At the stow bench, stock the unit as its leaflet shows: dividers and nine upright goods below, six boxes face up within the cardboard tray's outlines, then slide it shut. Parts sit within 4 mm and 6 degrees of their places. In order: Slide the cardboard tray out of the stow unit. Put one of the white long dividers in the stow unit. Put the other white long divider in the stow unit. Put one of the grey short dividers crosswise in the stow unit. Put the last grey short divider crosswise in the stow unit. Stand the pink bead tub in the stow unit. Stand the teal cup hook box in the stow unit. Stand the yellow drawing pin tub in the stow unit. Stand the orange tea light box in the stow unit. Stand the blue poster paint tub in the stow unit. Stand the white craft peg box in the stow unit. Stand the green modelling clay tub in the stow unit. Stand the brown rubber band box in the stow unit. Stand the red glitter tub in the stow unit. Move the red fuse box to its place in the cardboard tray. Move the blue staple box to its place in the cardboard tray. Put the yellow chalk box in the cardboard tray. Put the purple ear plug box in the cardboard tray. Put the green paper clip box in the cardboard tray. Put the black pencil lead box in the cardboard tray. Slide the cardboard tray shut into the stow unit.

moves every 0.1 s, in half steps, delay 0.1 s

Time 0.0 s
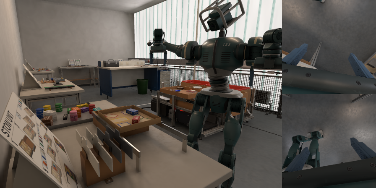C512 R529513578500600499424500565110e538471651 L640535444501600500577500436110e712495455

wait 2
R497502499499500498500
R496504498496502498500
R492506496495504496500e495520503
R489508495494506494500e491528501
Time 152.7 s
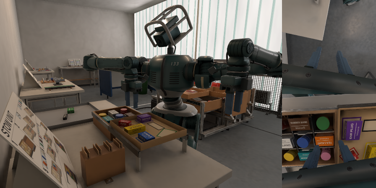C512 R483561463500600500570500429049e423509509 L579549397500600501584500554040e642510434

R387510586501460502500
R389510585501460502503e474518651
R387512583501460502500
R386510585501460502505
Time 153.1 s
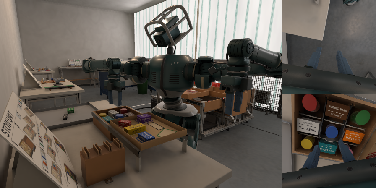C512 R459562481500600499588499452049e413514540 L579549397500600501584500554040e642510434

R386510585503462501500
R386510585503460501500
R386510585501460502500
R386510585501460502500
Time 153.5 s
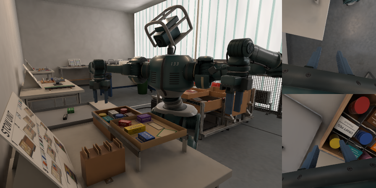C512 R436565498500600500598499478054e416519570 L579549397500600501584500554040e642510434

R386510585501462502500
R386510585501460502503
R386510585501460502500e537510555
R386510585501460502504e529512539 Le499504498
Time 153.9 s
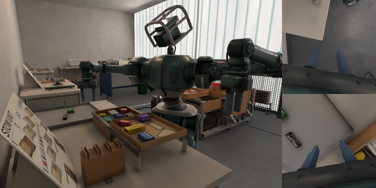C512 R413566516500600499600500507055e425521589 L579549397500600501584500554040e642510434

R387516583500464500500e522508529
R388524581500468500500e513500515
R394546579503478501500e506502506
R405560569501488502500
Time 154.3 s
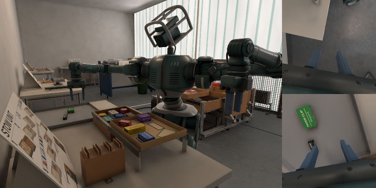C512 R390570533501600499595500532059e430523596 L579549397500600501584500554040e642510434

R425558553
R448544538
R472524519
R489508505501500502500
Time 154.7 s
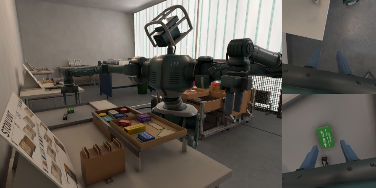C512 R374581545501600499593499537059e430523595 L579549397500600501584499554040e642510434

hold
hold
R498530501
R497556499
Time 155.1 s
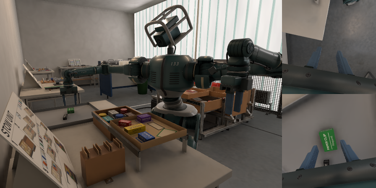C512 R373582546500600500593500537059e429523595 L579549397500600501584499554040e642510434

R498560501
R500542500500500500479
R501524502
R500510500
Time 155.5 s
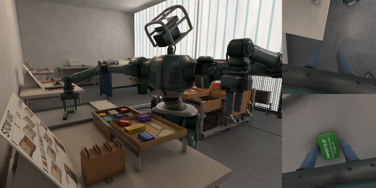C512 R372592546500600500593500537055e428522593 L579549397500600501584499554040e642510434

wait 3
R500502500500500500493
R500502500500500500504
hold
hold
R500472500
R502440496
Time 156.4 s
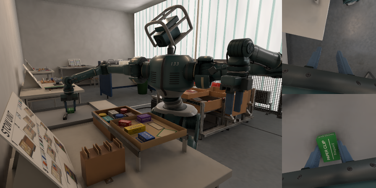C512 R372593546500600500593500537043e428522593 L579549397500600501584500554040e642510434

R523416477500504500500e508504509
R547414456500508500500e508510509
R574430435500512500500
R593450420500516500500
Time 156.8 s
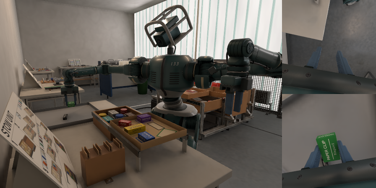C512 R377579541500600500594500535043e430523595 L579549397500600501584499554040e642510434

R600462413500516500500
R602462412499516498500
R604462411499516498500
R603464409501518497500
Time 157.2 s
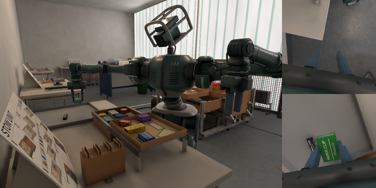C512 R397569524499600500597501524043e428522593 L579549397500600501584499554040e642510434

R603472409501518497500
R604478408499518498500
R607486408499516498500
R607494408499516498500e464482397
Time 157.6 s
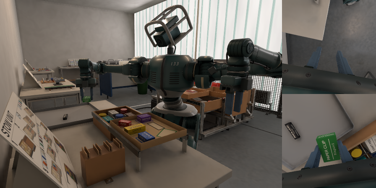C512 R418563506500600500599500511043e420520580 L579549397500600500584499554040e642510434

R607500408499516498500e469480383
R604502408500518500500e477476373
R606502407499518498500
R606500407499518498500
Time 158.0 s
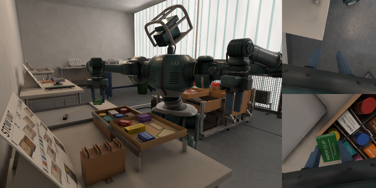C512 R440562487500600500600500500043e413516556 L579549397500600501584499554040e642510434

R607502408499518498500
R605502409499518498500
R604502408499516498500e544480362
R604502408499516498500
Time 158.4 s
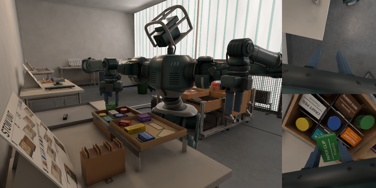C512 R462562468500600501599500487043e416513526 L579549397500600500584499554040e642510434

R604502408498518501500
R606502407498518501500
R606502407499518498500
R604502408499518498500
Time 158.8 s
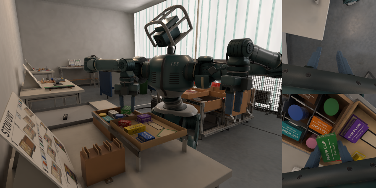C512 R484562449499600501597501475043e429510500 L579549397500600500584499554040e642510434

R604502408497518499500
R603502406497518499500
R603502406497516499500
R596502411500516500500
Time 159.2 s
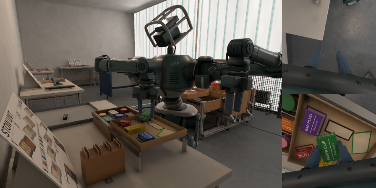C512 R506563430500600501593500463043e451510481 L579549397500600500584499554040e642510434

R579502427498514501500
R555500449497510499500
R527500472
hold
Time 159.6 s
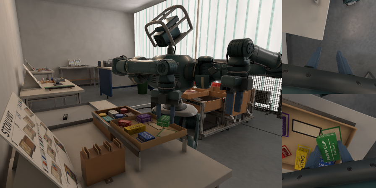C512 R523563415499600501589501454043e474511471 L579549397500600500584499554040e642510434

hold
hold
hold
hold
R500522500
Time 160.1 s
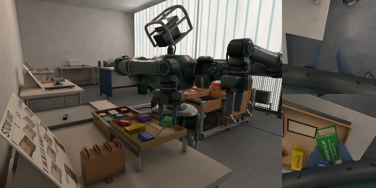C512 R524563414500600500589500454043e475511471 L579549397500600501584499554040e642510434

R499546503
R499552503
R498540501
R500522500
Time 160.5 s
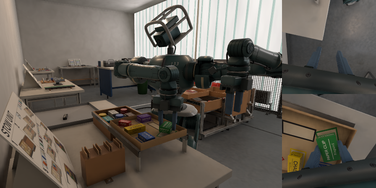C512 R524570414500600500589500454043e474515471 L579549397500600501584499554040e642510434

R500510500500500500510
R500504500500500500505
hold
hold
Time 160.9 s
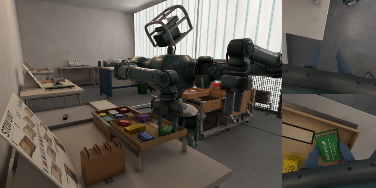C512 R524573414500600500589500454049e474517471 L579549397500600501584499554040e642510434

hold
hold
R500472500
R494444502
R467430520500494500500
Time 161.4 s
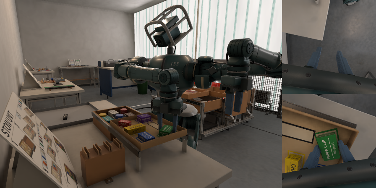C512 R524570414500600500589500454048e474516471 L579549397500600501584499554040e642510434

R439438541500490500500
R411462558500486500500
R397490570500484500497
R389506575502482499500
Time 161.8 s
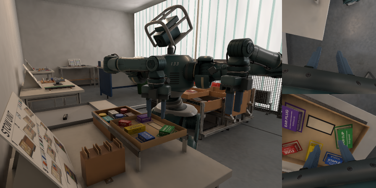C512 R510560423500600499592500461047e461509476 L579549397500600501584500554040e642510434

R387510579503480501500
R389510578503480501500
R389510578501482502500
R387510576501482502500
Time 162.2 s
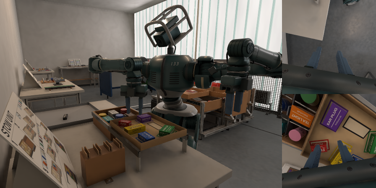C512 R487561439500600499596500474045e437510491 L579549397500600501584500554040e642510434

R387510576503482501497
R387510576503482501500
R389508578502482499500e445510615
R389508578500480500500e453508623
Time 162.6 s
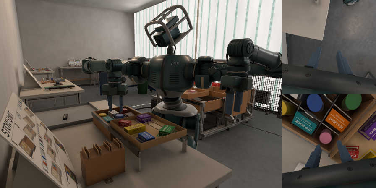C512 R464563455500600500599500486042e421513512 L579549397500600501584500554040e642510434

R389508575500480500500e465512620
R389508575501482502500e478512614
R389508575501482502500
R389508575501482502497
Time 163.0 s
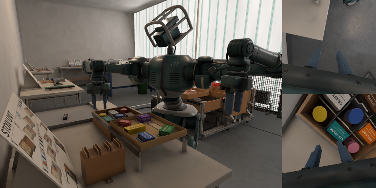C512 R441565470500600499600500500042e413515537 L579549397500600501584499554040e642510434

R389508575503482501500
R389508575503482501500
R389508575500482500500
R391508574500482500500
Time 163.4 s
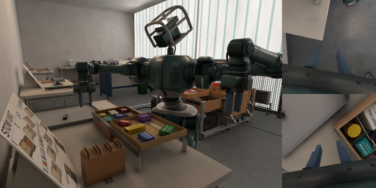C512 R418566486500600500599500513039e414518559 L579549397500600501584500554040e642510434

R391510574501482502500
R391516574501482502497
R392526573501484502497
R399544568
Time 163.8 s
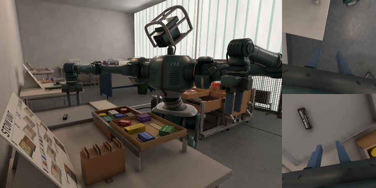C512 R395569502500600500597500525036e417521572 L579549397500600501584500554040e642510434

R409558562500496500500
R430554547
R454540531499498503500
R477522516
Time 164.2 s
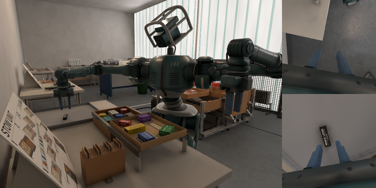C512 R378580513501600500596499528036e418522576 L579549397500600501584500554040e642510434

hold
hold
hold
hold
R501528497
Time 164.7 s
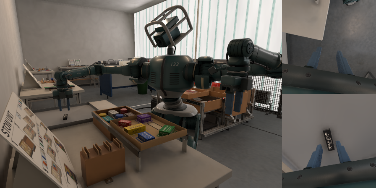C512 R376581515500600500596500528036e419522577 L579549397500600501584499554040e642510434

R501556497
R500562500
R500544500500500500480
R502524499
